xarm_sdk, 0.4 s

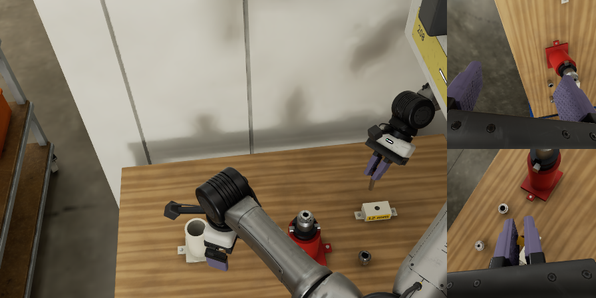R 137 -16 233, 54 45 -71, 65 -76 0, 11. L 500 197 361, 2 -7 -100, -42 -90 5, 94. Base. Camera 485 709 1262, 0 -64 -77, -99 8 -7
right.set_servo_cartesian([137.2, -15.5, 233.2, 180.0, -44.6, 40.2])
right.set_gripper_position(97)
left.set_servo_cartesian([499.5, 197.3, 361.1, 177.2, -2.8, -25.0])
left.set_gripper_position(850)
base.move(0.0, 0.0, 0.0)

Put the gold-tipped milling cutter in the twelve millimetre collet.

right.set_servo_cartesian([219.6, 24.3, 278.0, 179.9, -45.1, 42.0])
right.set_gripper_position(0)
left.set_servo_cartesian([499.9, 197.6, 361.4, 177.2, -2.8, -25.0])
base.move(0.1, 0.0, 0.0)
